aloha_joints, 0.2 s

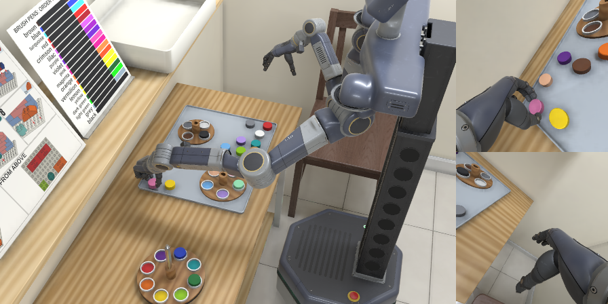R joints 6 12 33 119 16 -100 -33, 402 -341 118, 0 0 -100, 100 0 0, 96, tips 15 -12 123, 21 106 124, 4 106 125, -13 107 122, -28 104 102. L joints 35 67 -80 34 94 -46 -42, 683 294 29, 0 -1 -100, -87 50 0, 33, tips 15 -23 124, 24 -70 125, 6 -71 125, -10 -40 66, -22 -39 59. Torso joints 557. Base. Camera 63 1384 1357, 22 -68 -70, -95 -31 0
[0.605, 1.177, -1.398, 0.598, 1.641, -0.807, -0.738, 0.34, 0.015, -0.023, 0.124, 0.024, -0.070, 0.125, 0.006, -0.071, 0.125, -0.010, -0.040, 0.066, -0.022, -0.039, 0.059, 0.100, 0.217, 0.575, 2.080, 0.286, -1.740, -0.570, 1.00, 0.015, -0.012, 0.123, 0.021, 0.106, 0.124, 0.004, 0.106, 0.125, -0.013, 0.107, 0.122, -0.028, 0.104, 0.102, 0.557, 0.000, 0.000, 0.000]

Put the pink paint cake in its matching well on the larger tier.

[0.599, 1.172, -1.393, 0.586, 1.643, -0.803, -0.750, 0.33, 0.015, -0.027, 0.123, 0.023, -0.069, 0.125, 0.006, -0.069, 0.125, -0.010, -0.040, 0.065, -0.021, -0.039, 0.059, 0.100, 0.216, 0.575, 2.081, 0.286, -1.740, -0.570, 1.00, 0.015, -0.012, 0.123, 0.021, 0.106, 0.124, 0.004, 0.106, 0.125, -0.013, 0.107, 0.122, -0.028, 0.104, 0.102, 0.557, 0.000, 0.000, 0.000]
